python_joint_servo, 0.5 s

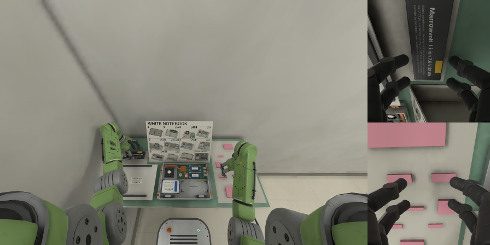R joints 15 -22 40 91 125 141 21, 397 -279 73, 0 0 -100, 0 100 0, 59, tips 18 -38 146, 18 38 146, -18 37 147, -18 -37 147. L joints 25 15 32 48 150 126 -67, 533 341 57, 0 -26 -97, 100 0 0, 56, tips 18 36 147, 18 -36 146, -18 -36 146, -18 36 146. Torso joints 826. Base. Camera 113 1 822, 68 0 -74, 0 -100 0
right.servo_j([0.254, -0.376, 0.695, 1.593, 2.186, 2.460, 0.362])
right.gripper.move(0.059)
right.move_thumb(0.018, -0.038, 0.146)
right.move_index(0.018, 0.038, 0.146)
right.move_middle(-0.018, 0.037, 0.147)
right.move_ring(-0.018, -0.037, 0.147)
left.servo_j([0.434, 0.256, 0.557, 0.846, 2.612, 2.198, -1.173])
left.gripper.move(0.056)
left.move_thumb(0.018, 0.036, 0.147)
left.move_index(0.018, -0.036, 0.146)
left.move_middle(-0.018, -0.036, 0.146)
left.move_ring(-0.018, 0.036, 0.146)
torso.move(0.826)
base.move(0.000, 0.000, 0.000)

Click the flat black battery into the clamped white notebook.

right.gripper.move(0.105)
right.move_thumb(0.018, -0.062, 0.147)
right.move_index(0.018, 0.063, 0.147)
right.move_middle(-0.018, 0.063, 0.147)
right.move_ring(-0.018, -0.063, 0.147)
left.servo_j([0.430, 0.271, 0.516, 0.833, 2.638, 2.141, -1.153])
left.move_thumb(0.018, 0.036, 0.146)
